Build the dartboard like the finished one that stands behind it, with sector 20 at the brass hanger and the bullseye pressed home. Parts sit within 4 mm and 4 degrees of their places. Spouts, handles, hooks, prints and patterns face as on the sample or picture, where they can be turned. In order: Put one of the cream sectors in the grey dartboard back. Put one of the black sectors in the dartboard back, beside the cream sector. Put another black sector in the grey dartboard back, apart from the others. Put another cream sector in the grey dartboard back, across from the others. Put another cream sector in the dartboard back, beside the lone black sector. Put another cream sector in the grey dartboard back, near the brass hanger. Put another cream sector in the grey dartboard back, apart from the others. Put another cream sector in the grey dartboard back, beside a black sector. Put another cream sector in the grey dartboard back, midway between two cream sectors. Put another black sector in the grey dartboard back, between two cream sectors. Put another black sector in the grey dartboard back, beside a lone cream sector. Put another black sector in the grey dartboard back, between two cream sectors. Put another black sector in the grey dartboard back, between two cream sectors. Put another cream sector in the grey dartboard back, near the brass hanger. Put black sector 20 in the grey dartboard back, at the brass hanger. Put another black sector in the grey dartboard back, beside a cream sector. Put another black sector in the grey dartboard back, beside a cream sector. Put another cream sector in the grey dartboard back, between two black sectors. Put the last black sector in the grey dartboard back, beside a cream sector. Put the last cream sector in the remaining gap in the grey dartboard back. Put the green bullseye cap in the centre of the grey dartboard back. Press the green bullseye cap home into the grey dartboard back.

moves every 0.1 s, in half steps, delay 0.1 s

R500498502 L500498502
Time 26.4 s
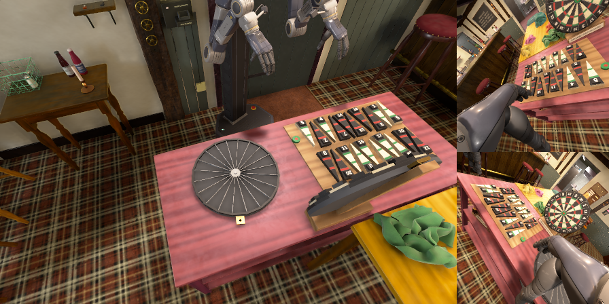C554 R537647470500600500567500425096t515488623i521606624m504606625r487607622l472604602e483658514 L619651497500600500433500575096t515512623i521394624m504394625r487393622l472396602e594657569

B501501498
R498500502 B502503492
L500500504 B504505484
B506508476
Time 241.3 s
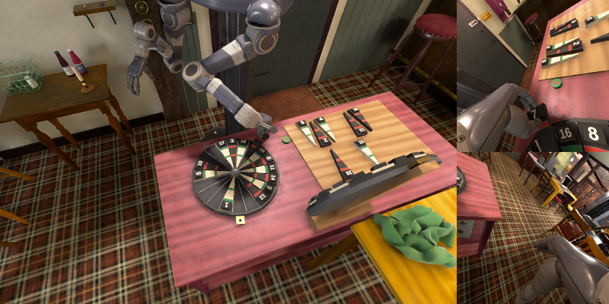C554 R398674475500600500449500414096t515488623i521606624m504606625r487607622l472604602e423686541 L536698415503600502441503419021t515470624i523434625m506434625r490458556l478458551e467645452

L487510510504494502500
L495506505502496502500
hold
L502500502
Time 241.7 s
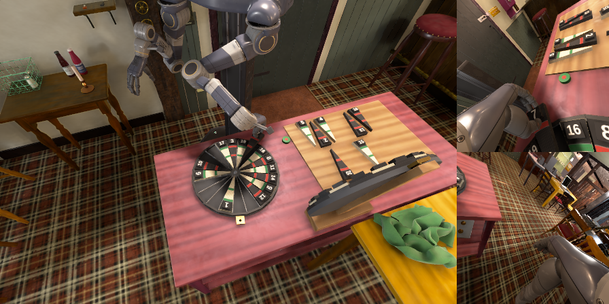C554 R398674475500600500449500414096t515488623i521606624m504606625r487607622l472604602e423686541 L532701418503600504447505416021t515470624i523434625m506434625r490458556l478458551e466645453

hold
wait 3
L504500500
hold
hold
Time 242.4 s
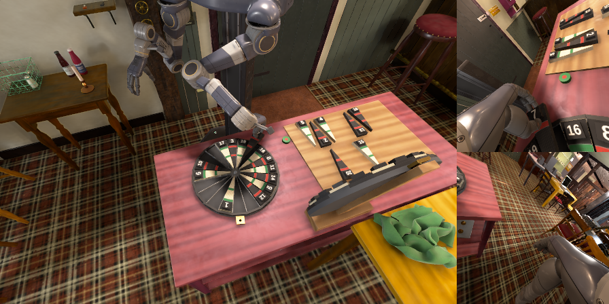C554 R398674475500600500449500414096t515488623i521606624m504606625r487607622l472604602e423686541 L532701418503600504447505416021t515470624i523434625m506434625r490458556l478458551e466645453

hold
L502506500500500498500
L504512500
L502518500500498498500
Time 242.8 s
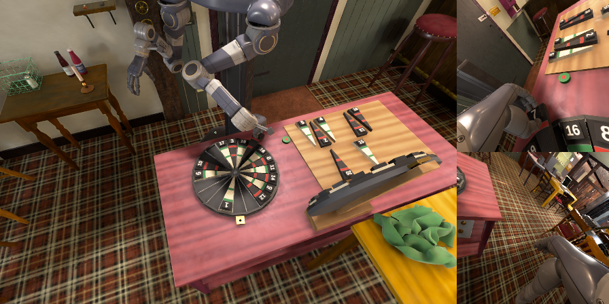C554 R398674475500600500449500414096t515488623i521606624m504606625r487607622l472604602e423686541 L532702418503600504447506416021t515470624i523434625m506434625r490458556l478458551e467646453

L500520496
L497518490500500500500
L492512485
L487506477
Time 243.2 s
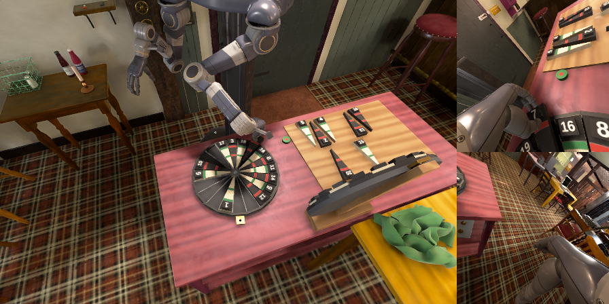C554 R398674475500600500449500414096t515488623i521606624m504606625r487607622l472604602e423686541 L531706416504600505447506415021t515470624i523434625m506434625r490458556l478458551e467647452

L485504474
L485502476
L487500477
L490500481
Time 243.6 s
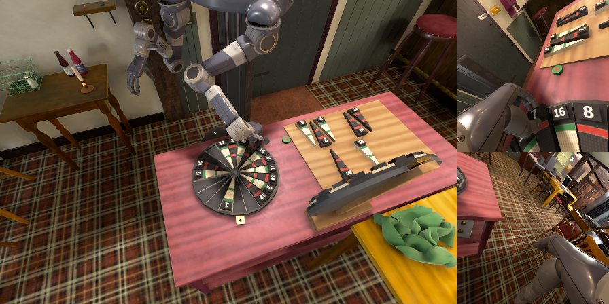C554 R398674475500600500449500414096t515488623i521606624m504606625r487607622l472604602e423686541 L527707410504600505447506415021t515470624i523434625m506434625r490458556l478458551e468647449

L495500489498500500500
L498502496496500502500
L502506500495500505500e498494500
L504508504495500505500e498494500
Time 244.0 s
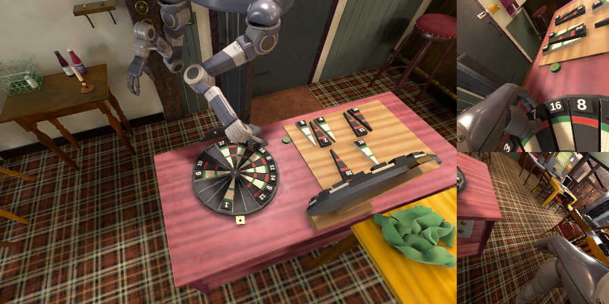C554 R398674475500600500449500414096t515488623i521606624m504606625r487607622l472604602e423686541 L526707408503600503447504415021t515470624i523434625m506434625r490458556l478458551e468646448

L505508505494500503500
L502508504
L502504502498500502500
L502502502498500502500
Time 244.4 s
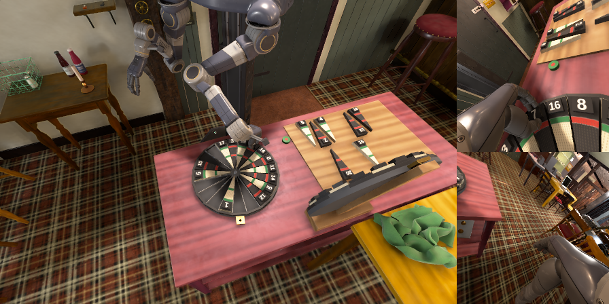C554 R398674475500600500449500414096t515488623i521606624m504606625r487607622l472604602e423686541 L526709408501600499447500415021t515470624i523434625m506434625r490458556l478458551e468646449

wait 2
Lt502489497i499507498m500504499
L502498502t500499500i500500501m500501500
Lt500501500i500498500m500498500
L502496500t500502500i500497500m500497500
L502492500t500503500i500496500m500496500
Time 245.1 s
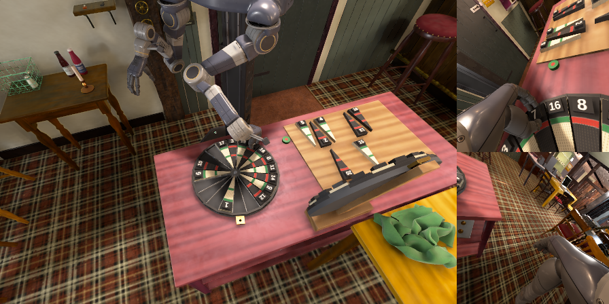C554 R398674475500600500449500414096t515488623i521606624m504606625r487607622l472604602e423686541 L527709408501600499447499415024t515472625i523433626m506432625r490458556l478458551e468646449

L502486502t500507500i500495500m500495500r500501502l500501502
L500478502i500497500m500497500r501503503l500502504
L502470502r500501506l500501503
L508464503500498500500r500501504l501502503
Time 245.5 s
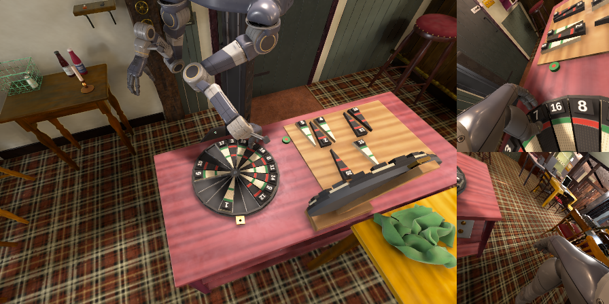C554 R398674475500600500449500414096t515488623i521606624m504606625r487607622l472604602e423686541 L527706408501600499447499415034t515477625i523428626m506428625r490459558l478459553e467645450

L514460502500496500500r500500503l501502503e496478484
L527464505502490502500r500500502e498468468
L541470507502486502500r500500502l501500502e505466455
L560480511500482500500r500500502e514478448
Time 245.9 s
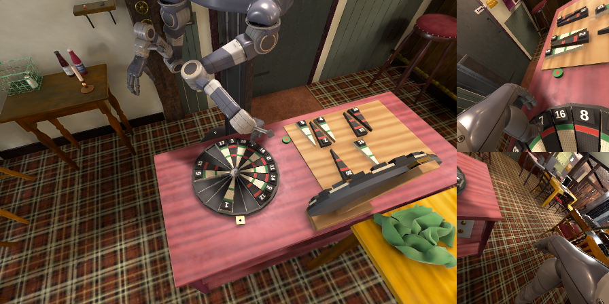C554 R398674475500600500449500414096t515488623i521606624m504606625r487607622l472604602e424686541 L531697409500600500452500412036t515479625i523428626m506428625r490460563l479462557e467638443

L572488516500478500500r500500502l500500501e527496440
L583496523500472500500r500500502l500500501e540506431
L592500528500468500500l500500501
L595500535500466500500l500499501
